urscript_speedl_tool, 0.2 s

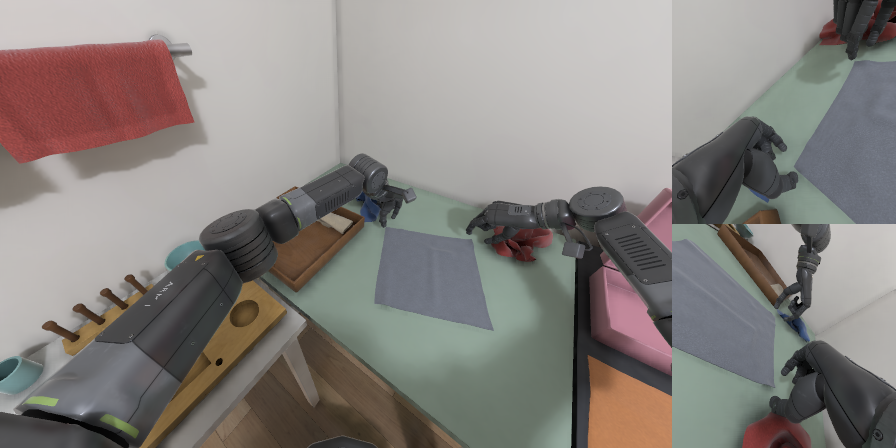R 378 447 439, -12 94 30, -85 -26 46, 21, tips 15 22 124, 15 72 125, 7 44 74, -10 40 66, -21 39 59. L 145 447 518, 0 100 0, -69 0 -72, 21, tips 15 -22 124, 15 -72 125, 6 -44 74, -10 -41 65, -22 -39 59. Base. Head 12 32. Camera 1262, -2 66 75, 100 4 0

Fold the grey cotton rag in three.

speedl(in_tool([0.000, 0.001, -0.005, 0.00, 0.00, 0.00]), a=5) # right
rq_move(201) # right
set_thumb([0.000, 0.000, 0.000]) # right
set_index([0.000, 0.000, 0.000]) # right
set_middle([0.000, 0.000, 0.000]) # right
set_ring([0.000, 0.000, 0.000]) # right
set_little([0.000, 0.000, 0.000]) # right
speedl(in_tool([-0.001, -0.001, -0.002, 0.00, 0.00, 0.00]), a=5) # left
rq_move(202) # left
set_thumb([0.000, 0.000, 0.000]) # left
set_index([0.000, 0.000, 0.000]) # left
set_middle([0.000, 0.000, 0.000]) # left
set_ring([0.000, 0.005, 0.003]) # left
set_little([0.000, 0.000, 0.000]) # left
set_base([0.000, 0.000, 0.00])
set_head([0.00, 0.00])
